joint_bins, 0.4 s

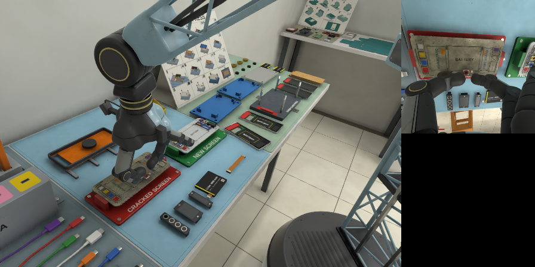R joints -38 72 -49 85 55 55 103, 787 80 856, -8 -9 -99, -62 -77 12, 9, tips 0 -17 158, 30 123 159, 0 15 160, -30 125 157. Torso joints 623. Camera 740 554 1285, -12 -82 -56, -99 7 10

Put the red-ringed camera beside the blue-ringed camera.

128 130 129 126 128 127 129 16 128 128 128 128 128 128 128 128 128 128 128 128 128
